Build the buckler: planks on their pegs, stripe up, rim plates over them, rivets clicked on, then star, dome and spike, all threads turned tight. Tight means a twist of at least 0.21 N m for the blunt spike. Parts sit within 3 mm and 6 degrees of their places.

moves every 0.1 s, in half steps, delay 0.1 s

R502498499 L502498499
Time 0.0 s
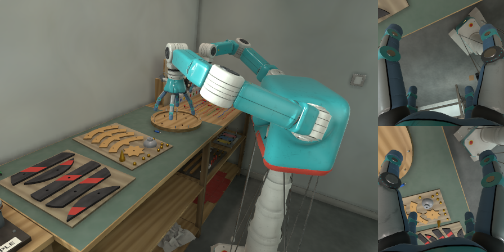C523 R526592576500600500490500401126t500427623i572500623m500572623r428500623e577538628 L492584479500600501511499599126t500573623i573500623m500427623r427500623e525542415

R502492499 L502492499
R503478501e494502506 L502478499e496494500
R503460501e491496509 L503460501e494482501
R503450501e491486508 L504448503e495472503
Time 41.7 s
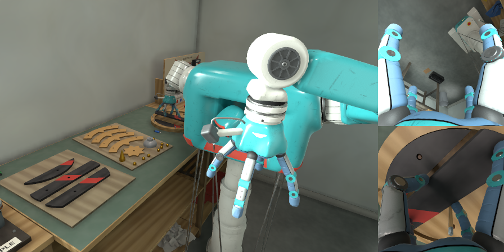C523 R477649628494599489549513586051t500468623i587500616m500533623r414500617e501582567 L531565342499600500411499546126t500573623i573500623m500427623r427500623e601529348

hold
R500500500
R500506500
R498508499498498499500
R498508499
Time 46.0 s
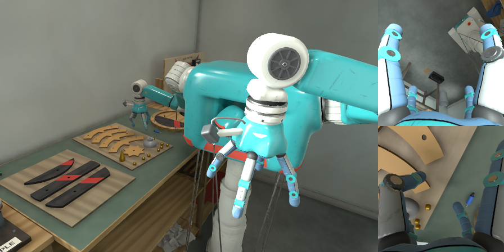C523 R439645574501600500587499550061t500463623i590500614m500537623r411500615e505606552 L531565341499600500411499546126t500573623i573500623m500427623r427500623e601529348

R425500389498532501500e438490512
R423498389498534499500e426486511
R424498387498534499500e417486506
R423498389499534502500e408482501
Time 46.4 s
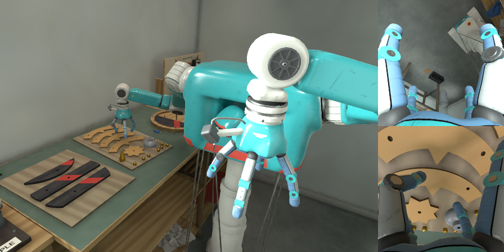C523 R422645549501600500596499528061t500463623i590500614m500537623r411500615e492604555 L531565341499600500411499546126t500573623i573500623m500427623r427500623e601529348

R423498389499534502500e400478492
R423498389500534500500e395478480
R423498389498534499500e392478471
R425498391498532501500e398492452
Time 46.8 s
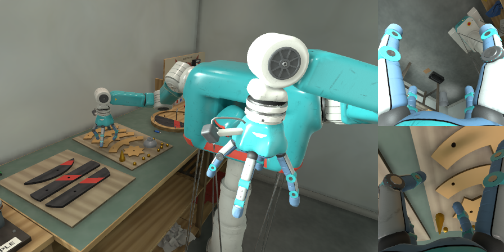C523 R405645525501600500600499504061t500463623i590500614m500537623r411500615e470599553 L531565341499600500411499546126t500573623i573500623m500427623r427500623e601529348

R425496391499532502500
R423496391499534502500
R423498389499534502500e407494415
R425498391500532500500
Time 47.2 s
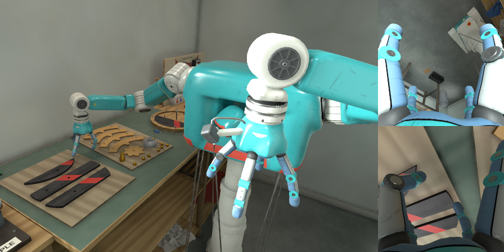C523 R388646501500600500598500480061t500463623i590500614m500537623r411500615e449599539 L531565341499600500411499546126t500573623i573500623m500427623r427500623e602529348

R428496401500530500500
R440496415499526502500
R455498436499520502500
R472506462498512501500
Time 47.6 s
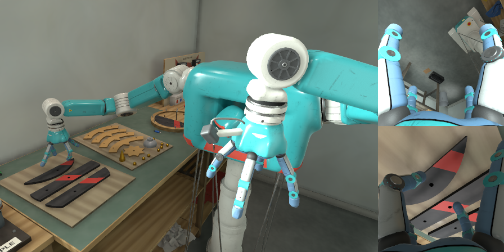C523 R373646479501600501591499459061t500463623i590500614m500537623r411500615e433597519 L531565341499600500411499546126t500573623i573500623m500427623r427500623e602529348

R487512481
hold
R500500500
hold
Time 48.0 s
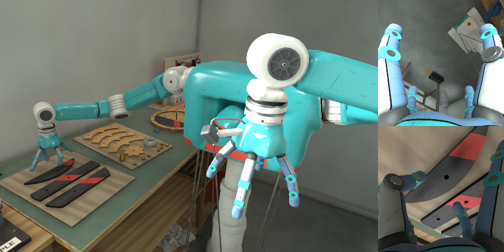C523 R369648473501600500589499454061t500463623i590500614m500537623r411500615e430597512 L531565341499600500411499546126t500573623i573500623m500427623r427500623e601529348

hold
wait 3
R501498502500502500500
hold
hold
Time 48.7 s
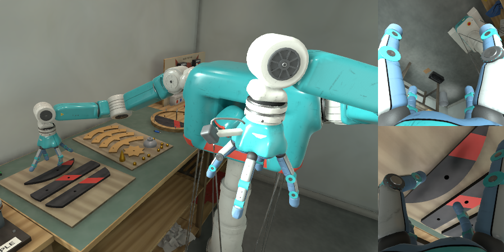C523 R369648473500600500588499453061t500463623i590500614m500537623r411500615e430597512 L531565341499600500411499546126t500573623i573500623m500427623r427500623e601529348

R502506501
R504518499
R506530500
R506536500
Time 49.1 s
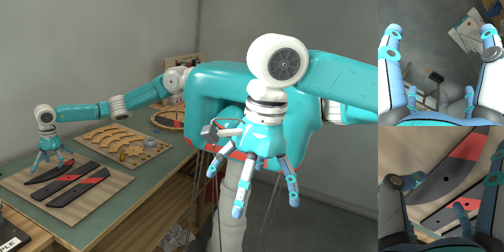C523 R370650473500600500588499453061t500463623i590500614m500537623r411500615e430598512 L531565341499600500411499546126t500573623i573500623m500427623r427500623e601529348

R504536499500502500500
R502532499
R502524501e507514490
R502518501
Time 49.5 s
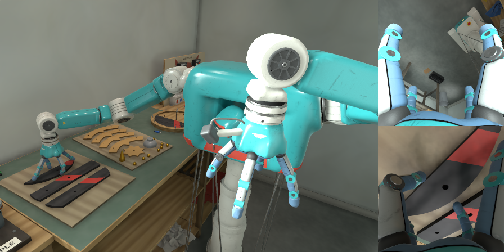C523 R370658473500600500588499452061t500463623i590500614m500537623r411500615e432601511 L531565341499600500411499546126t500573623i573500623m500427623r427500623e601529348

R502508501
hold
hold
R499502502t500504500i506500494m500496500r493500494
Rt500505500
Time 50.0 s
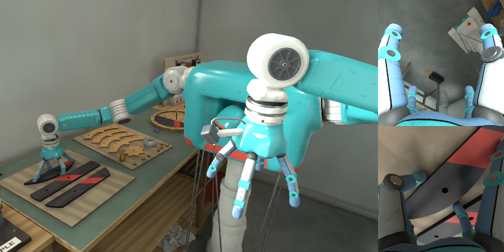C523 R371660473501600499588499452061t500463623i590500614m500537623r411500615e433602510 L531565341499600500411499546126t500573623i573500623m500427623r427500623e601529348

Rt500505500
Rt500505500m500495500
hold
Rt500501500m500499500
Rt500506498i503500497m500492498r498500498
Rt500511496i501500500m500484496r501500501
R501500502t500515495i498500502m500479494r504500503
